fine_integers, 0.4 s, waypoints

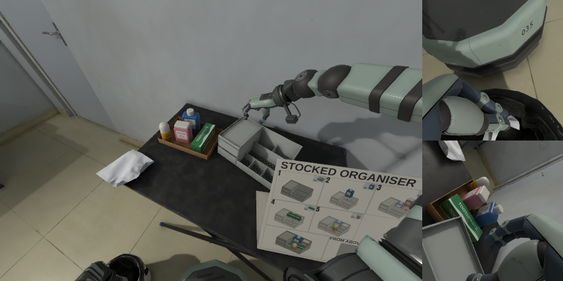R 545 -260 965, 20 -3 -98, 59 80 10, 40, tips 12 13 105, 20 66 106, 6 65 105, -8 34 55. L 208 400 324, -26 41 -87, 16 91 38, 0, tips 12 -33 106, 18 -42 105, 3 -41 107, -10 -38 102. Base. Head -12 46. Camera 132 -17 1329, 67 -14 -73, -20 -98 0
54538,-26026,96479,9320,27877,570,4010,1198,1288,10466,2005,6568,10570,555,6547,10534,-832,3367,5510,20753,39953,32414,-1463,-27850,-5913,0,1195,-3315,10602,1779,-4156,10521,301,-4055,10662,-1028,-3806,10212,0,0,0,-2057,8090

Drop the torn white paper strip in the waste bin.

54525,-26021,96483,9321,27879,582,4056,1214,1237,10465,2003,6642,10560,552,6538,10523,-830,3367,5520,20809,39972,32428,-1460,-27852,-5917,8044,1326,718,10401,1926,-8613,10556,432,-8816,10592,-805,-3165,5854,-1,-2,0,-2031,8093
